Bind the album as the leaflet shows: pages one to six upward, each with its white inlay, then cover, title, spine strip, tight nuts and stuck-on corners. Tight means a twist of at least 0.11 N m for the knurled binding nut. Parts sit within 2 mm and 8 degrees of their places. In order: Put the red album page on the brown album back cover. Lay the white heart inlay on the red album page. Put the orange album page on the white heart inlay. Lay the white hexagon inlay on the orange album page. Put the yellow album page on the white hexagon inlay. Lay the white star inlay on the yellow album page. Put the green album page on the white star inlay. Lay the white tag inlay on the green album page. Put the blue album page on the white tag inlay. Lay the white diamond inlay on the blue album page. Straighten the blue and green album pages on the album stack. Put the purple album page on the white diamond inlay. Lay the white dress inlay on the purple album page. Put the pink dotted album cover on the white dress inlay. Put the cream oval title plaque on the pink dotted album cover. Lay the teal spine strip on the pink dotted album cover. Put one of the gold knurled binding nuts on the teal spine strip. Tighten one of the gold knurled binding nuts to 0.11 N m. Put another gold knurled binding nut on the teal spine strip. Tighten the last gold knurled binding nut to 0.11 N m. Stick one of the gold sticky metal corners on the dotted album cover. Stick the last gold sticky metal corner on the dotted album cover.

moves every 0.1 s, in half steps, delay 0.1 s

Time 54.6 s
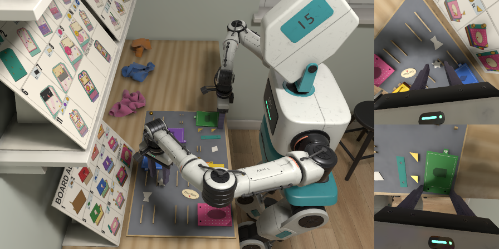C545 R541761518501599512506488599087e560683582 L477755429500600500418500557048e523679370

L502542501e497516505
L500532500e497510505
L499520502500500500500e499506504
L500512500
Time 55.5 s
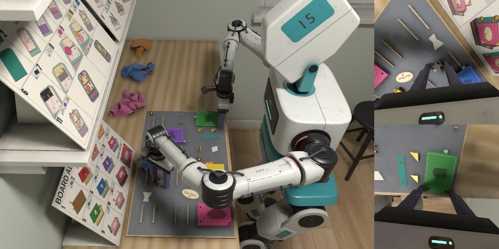C545 R542761518500599512506488599087e559683582 L477761429499600500418499557047e522681370

hold
hold
L505512496500500497492
hold
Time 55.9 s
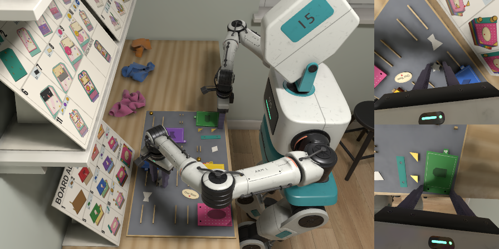C545 R542761518500599512506488599087e559683582 L477761430499600501418499557039e522681370

hold
hold
L509504494
L509494494496500495516
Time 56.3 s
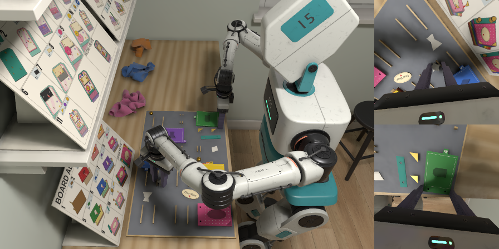C545 R541761518500599512506488599087e559683582 L477761430499600501418498557032e523681370

L505474496
L500458500
L500462500
L501474498
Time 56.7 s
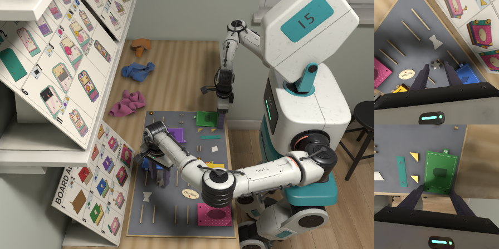C545 R541761518500599512506488599087e559683582 L477755429500600500418500557049e523679370

L500486500
hold
hold
hold
hold
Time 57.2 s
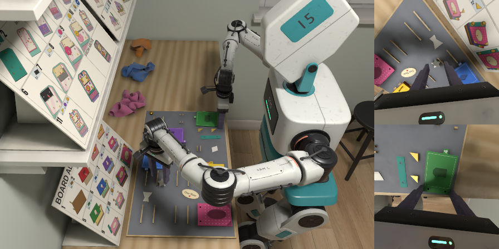C545 R541761518501599512506488599087e559683582 L477753430500600500418500557049e523678370

L503498492500492514493
L506498487502484526500
L504514491504486522500
L498536496501492513500e506508485
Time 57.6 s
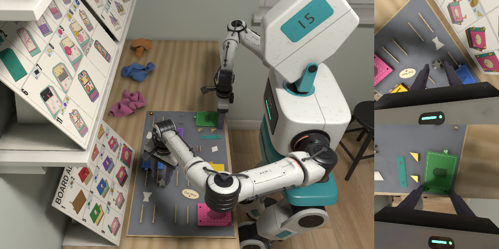C545 R542761518500599512506488599087e559683582 L478753428488599500415490551049e525677365

L494542498e498510503
L496532499
L497520500
R500500500 L497510500
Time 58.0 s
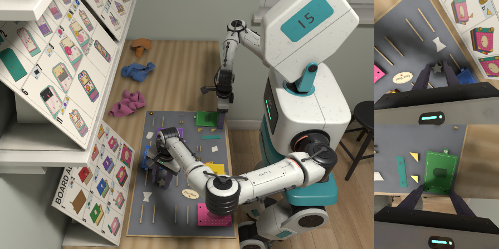C545 R541761518501599512506488599087e559683582 L477761428485599500414487549042e525679364

L500506500
L501504498502500501497
hold
L500500500500500500490
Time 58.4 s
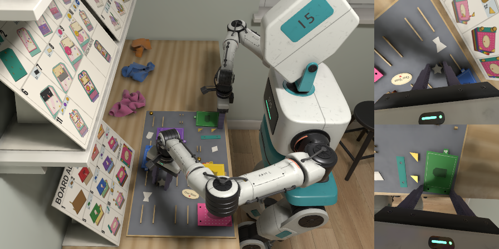C545 R541761518500599512506488599087e559683582 L477762427484599500414486549041e525680364

hold
hold
hold
L504476501500500500492
L513454502
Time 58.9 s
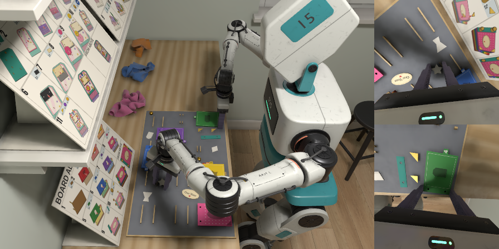C545 R541761518501599512506488599087e560683582 L477761427485599500414487549036e525679363

L545452505501496496500
L582464511501492491500
L612474515501488488500e509478487
L629484518500486486500e508480489
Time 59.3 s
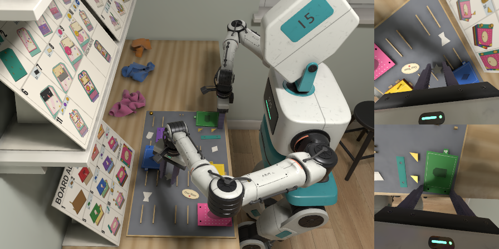C545 R541761518501599512506488599087e560683582 L487752429487599501412488546036e527675361

L635502519500486486500e503494495
L631518519500486486500e498506503
L609526515500490486500e494512508
L582528511501492488500e494512508
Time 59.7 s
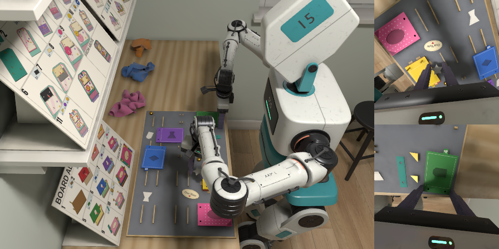C545 R541761518500599512506488599087e560683582 L518753434496600500407497536036e527674360

L551522507500494493500
L525512503
L509508501
L503510502
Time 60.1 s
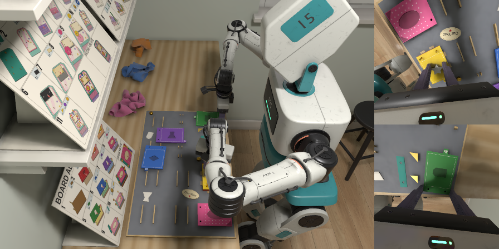C545 R541761518501599512506488599087e560683582 L528757435501600500406500533036e527675361

hold
L500502500
hold
hold
hold
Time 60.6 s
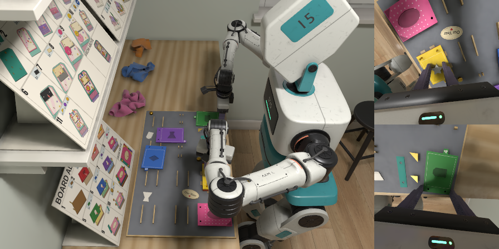C545 R541761518501599512506488599087e560683582 L528758435501600500406501533036e527676361

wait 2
L500502500500500503500
L498502499501500506500
L498502499
L500504500499500502500
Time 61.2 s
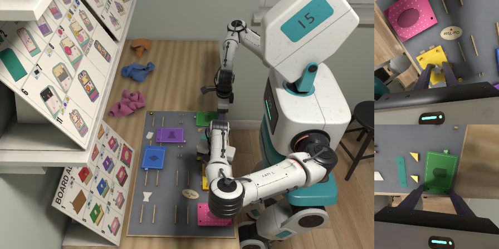C545 R541761518501599512506488599087e560683582 L528758435498600501406498533036e527676361

L500504500
L500502500500500500510
L500500500500500500508
hold
hold
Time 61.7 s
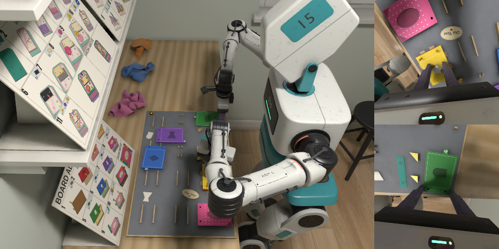C545 R541761518501599512506488599087e560683582 L528759435498600500406498533036e526676361

hold
hold
hold
L500496500
L500490500
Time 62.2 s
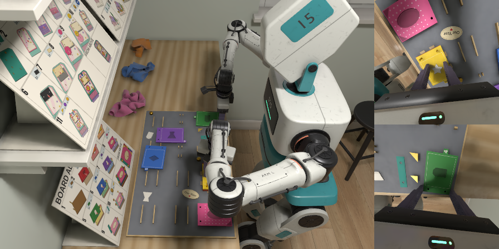C545 R541761518501599512506488599087e560683582 L528758435498600500406498533044e526676361

L500486500
L500486500
L500492500
hold
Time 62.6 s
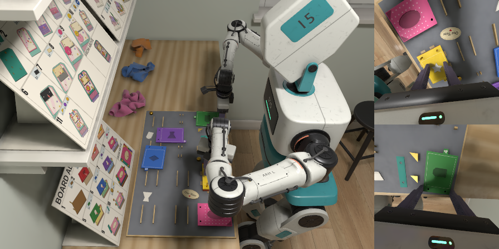C545 R541761518501599512506488599087e560683582 L528756435498600500406498533044e527675361

hold
R500474497 L500480500
R499450487500502500500 L499460494500500500488
R500454458499516502500 L493462465500494500500
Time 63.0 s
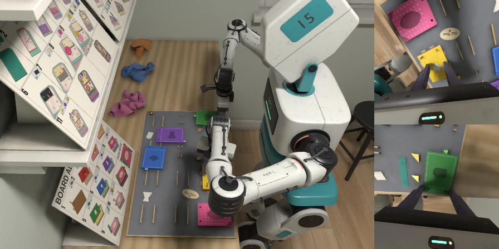C545 R541756517500599511507489599087e559681581 L528751434498600500406498533044e527673360

R497470427498532503500e428478449 L484474432501486498500
R495476403497544505500e409476421 L475476407501480498500
R495478389497550505500e405482406 L473474396498478499500
R497480383495552504500e414482396 L473474393498478499500
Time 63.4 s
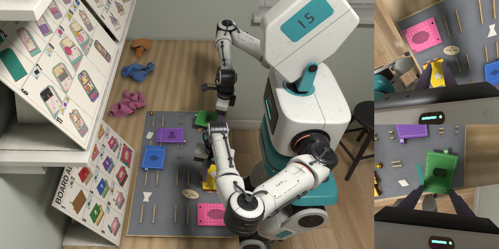C545 R541750497500600510537491593087e540676565 L523745416498600501402498520032e540671342

R495482382494554505500 L471476392498476499500
R495486382494554505500 L469476390498476499500
R495490382495554504500 L472476394498478499500
R494494383495554504500 L476482409498480499500e556504466
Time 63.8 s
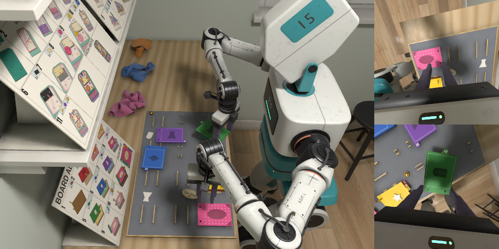C545 R540747471501600507571495570087e526673540 L517740392499600501400499502032e557674328

R495496382495554504500 L482488429498484499500e539502479
R495500382493554503500 L488492455498490499500e524502487
R495504382493554503500 L493496475
R494508383495554504500 L497498490499498502500
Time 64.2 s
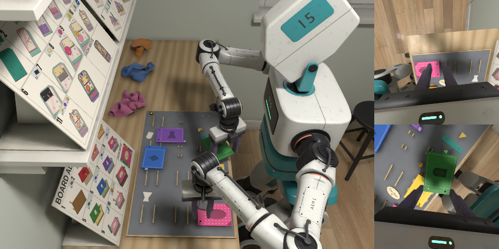C545 R539746448501600504591497540087e522673521 L514738381500600501400500494032e563674325

R495512386495552504500
R495512406493544503500e511502422
R493510429493534503500
R496506458496520502500
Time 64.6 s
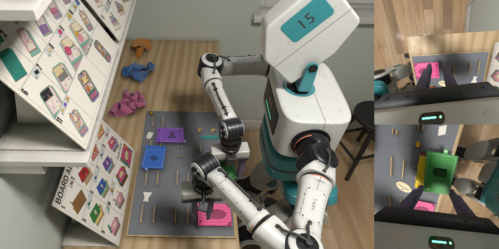C545 R538749423500600501600500502087e524674497 L514738381500600500400500493032e564675324

R498504479497510500500
R497506493
R498508499
R499506502
